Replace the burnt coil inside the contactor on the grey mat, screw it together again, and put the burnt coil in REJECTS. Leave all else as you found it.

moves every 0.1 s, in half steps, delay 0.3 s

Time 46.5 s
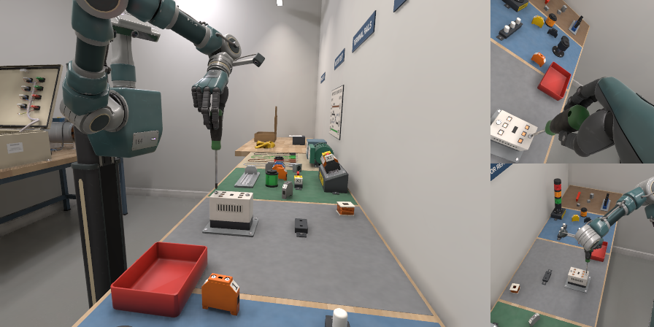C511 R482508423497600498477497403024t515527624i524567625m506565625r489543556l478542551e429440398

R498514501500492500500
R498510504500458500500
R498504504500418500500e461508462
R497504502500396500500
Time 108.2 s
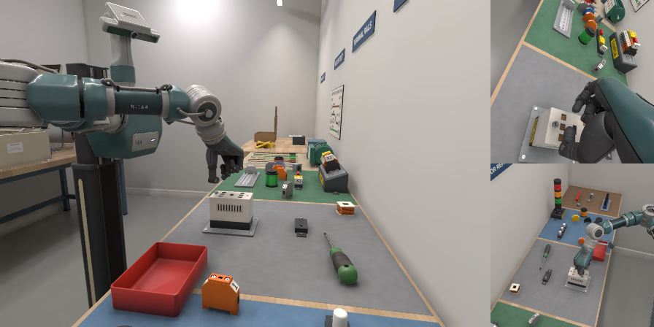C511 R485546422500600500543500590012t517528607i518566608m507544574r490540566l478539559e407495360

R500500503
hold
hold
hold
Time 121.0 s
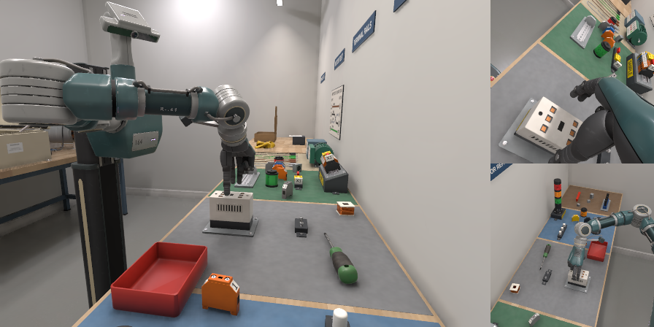C511 R493548421500600500517500599092t515493624i524598625m506601625r490540566l479539560e419494363

R500514503t500501500i500499500m500497500r501500500l500501500
R500504503
Ri500502500r500500501l500500501
Ri500501500
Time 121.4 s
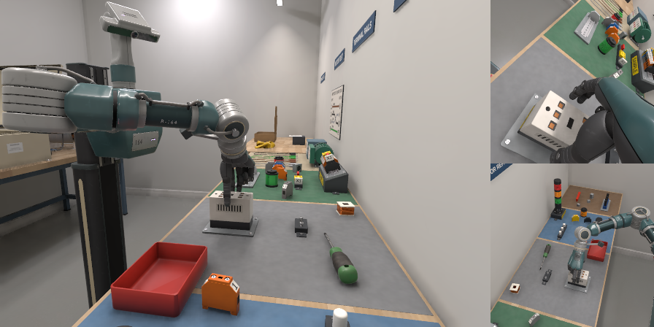C511 R493555421500600500517500599082t515499625i524594625m506597625r490540566l479539559e419497363

Rt500503500i500496500m500497500
Rt500506500i500495500m500495500
Ri500495500m500495500
Rt499506500i500494500m500495500
Rt499506500i500494500m500495500
Rt500505500i500494500m500495500
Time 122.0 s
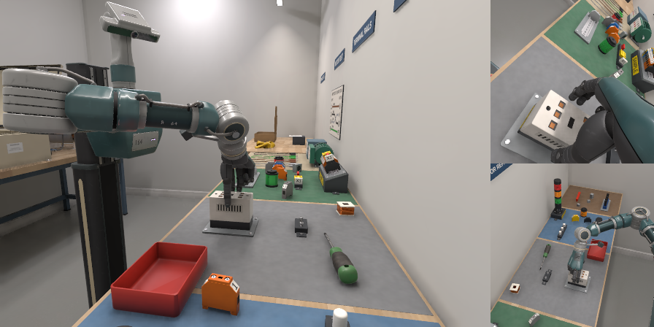C511 R493555421500600500517500599076t516501624i524592625m506593625r490540566l478539560e419498363

Rt500505500i500495500m500495500
Rt500505500i500495500m500495500
Rt500505500i500495500m500495500
Rt500499500i500495500m500495500
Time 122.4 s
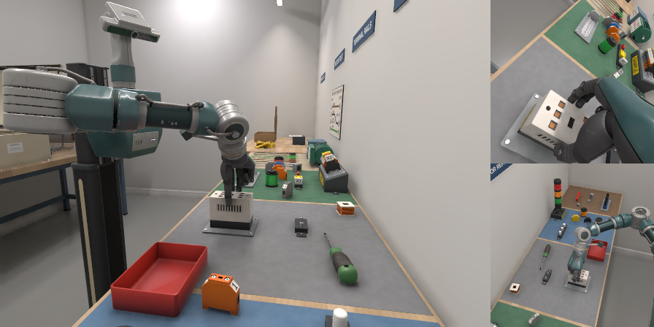C511 R493555421500600500517500599063t515508624i524585625m506587625r490540566l478539560e419498363

Rt500499500i499500500m500495500
Rm500495500
Rt500502500i500499500m500501500
Rt501510500i500495500m500498500r500500499l500500499
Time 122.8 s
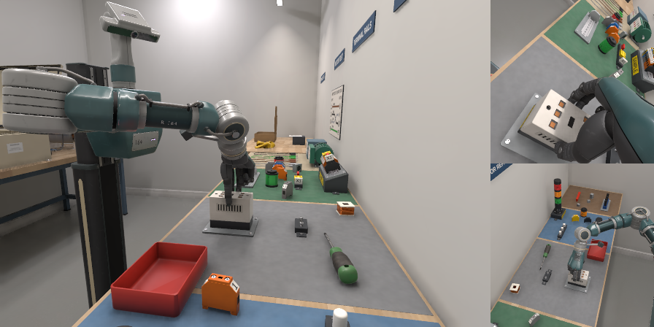C511 R493555421500600500517500599056t515510624i524580625m506581625r490540566l478539560e419498363

Rt501518498i500491499m500494498r500500497l501500497
Rt501522498i499490499m500490498
R498496504i499489499r500500497
R498476504t501521497i499488498m500489497r500500497l501500497e497488500
R500450503e498478501
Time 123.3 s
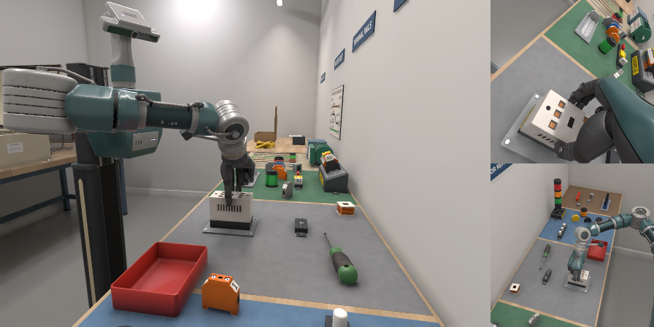C511 R493555421500600500517500599053t515511624i524579625m506579625r490540565l479539558e419498363

R500426503r500500497e496472501
R500416507t501522497m499490498r500500497l500500498e500472503
R505426536e518468511
R510450573r500501497l500500498
